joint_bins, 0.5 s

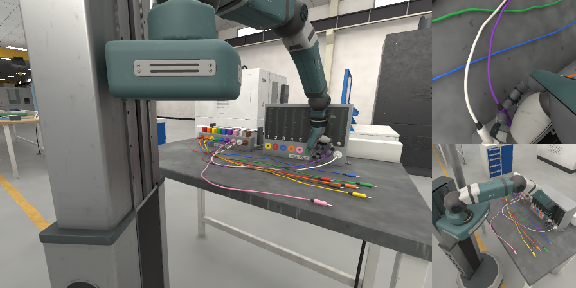R joints -45 77 58 33 -119, 557 448 43, 70 -5 -72, -67 31 -67, 0, tips 19 36 106, 19 57 108, 6 45 63. Torso joints 820. Base. Camera 129 -393 260, -5 98 -20, 100 5 0

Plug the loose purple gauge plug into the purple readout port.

127 135 113 137 129 0 128 128 128 128 127 127 128 128 128 128 128 128 128
